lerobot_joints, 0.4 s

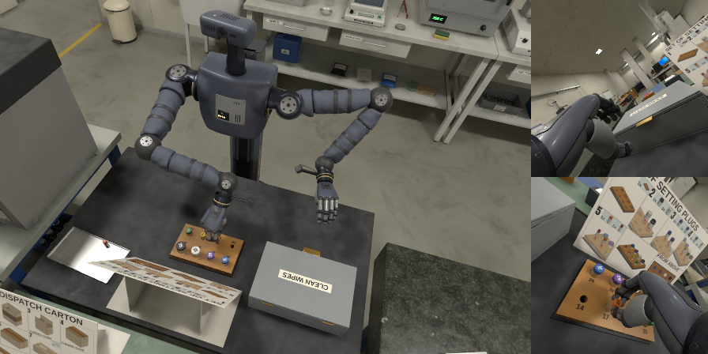R joints 80 1 -98 89 -139 90 -76, 531 87 868, 5 -1 -100, 98 -20 5, 7, tips 15 36 124, 24 60 126, 6 56 125, -10 43 56, -22 42 51. L joints 39 109 -91 138 -54 -60 137, 397 439 957, 70 15 -70, -68 -15 -72, 50, tips 15 -15 124, 21 -79 126, 4 -79 125, -12 -80 122, -27 -82 110. Torso joints 670. Base. Camera 1116 363 2005, -62 -12 -77, -27 96 6
{"right_j1.pos": 79.6, "right_j2.pos": 1.2, "right_j3.pos": -98.4, "right_j4.pos": 89.1, "right_j5.pos": -139.4, "right_j6.pos": 90.0, "right_j7.pos": -76.1, "right_grip.pos": 7, "right_thumb_x.pos": 15.2, "right_thumb_y.pos": 36.4, "right_thumb_z.pos": 124.5, "right_index_x.pos": 24.2, "right_index_y.pos": 60.2, "right_index_z.pos": 125.9, "right_middle_x.pos": 6.2, "right_middle_y.pos": 56.5, "right_middle_z.pos": 124.8, "right_ring_x.pos": -10.0, "right_ring_y.pos": 42.6, "right_ring_z.pos": 55.8, "right_little_x.pos": -22.1, "right_little_y.pos": 42.2, "right_little_z.pos": 50.8, "left_j1.pos": 38.8, "left_j2.pos": 109.1, "left_j3.pos": -91.2, "left_j4.pos": 138.2, "left_j5.pos": -53.6, "left_j6.pos": -59.7, "left_j7.pos": 137.2, "left_grip.pos": 52, "left_thumb_x.pos": 14.6, "left_thumb_y.pos": -14.5, "left_thumb_z.pos": 124.3, "left_index_x.pos": 21.1, "left_index_y.pos": -79.3, "left_index_z.pos": 125.7, "left_middle_x.pos": 4.3, "left_middle_y.pos": -78.9, "left_middle_z.pos": 125.3, "left_ring_x.pos": -12.4, "left_ring_y.pos": -80.0, "left_ring_z.pos": 121.8, "left_little_x.pos": -27.4, "left_little_y.pos": -82.1, "left_little_z.pos": 109.6, "t1.pos": 670.0, "forward.pos": 0.0, "left.pos": 0.0, "turn_left.pos": 0.0}

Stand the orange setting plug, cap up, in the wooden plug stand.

{"right_j1.pos": 79.0, "right_j2.pos": 1.0, "right_j3.pos": -99.0, "right_j4.pos": 88.6, "right_j5.pos": -139.8, "right_j6.pos": 89.5, "right_j7.pos": -75.9, "right_grip.pos": 0, "right_thumb_x.pos": 19.3, "right_thumb_y.pos": 60.4, "right_thumb_z.pos": 114.5, "right_index_x.pos": 20.6, "right_index_y.pos": 40.0, "right_index_z.pos": 116.9, "right_middle_x.pos": 6.2, "right_middle_y.pos": 51.5, "right_middle_z.pos": 121.8, "right_ring_x.pos": -9.9, "right_ring_y.pos": 42.1, "right_ring_z.pos": 56.1, "right_little_x.pos": -21.7, "right_little_y.pos": 42.2, "right_little_z.pos": 50.7, "left_j1.pos": 38.8, "left_j2.pos": 109.0, "left_j3.pos": -91.1, "left_j4.pos": 138.2, "left_j5.pos": -53.5, "left_j6.pos": -59.6, "left_j7.pos": 137.2, "left_grip.pos": 52, "left_thumb_x.pos": 14.8, "left_thumb_y.pos": -15.1, "left_thumb_z.pos": 124.3, "left_index_x.pos": 21.1, "left_index_y.pos": -79.4, "left_index_z.pos": 125.7, "left_middle_x.pos": 4.3, "left_middle_y.pos": -79.0, "left_middle_z.pos": 125.3, "left_ring_x.pos": -12.4, "left_ring_y.pos": -80.2, "left_ring_z.pos": 121.8, "left_little_x.pos": -27.3, "left_little_y.pos": -82.1, "left_little_z.pos": 109.6, "t1.pos": 669.9, "forward.pos": 0.0, "left.pos": 0.0, "turn_left.pos": 0.0}
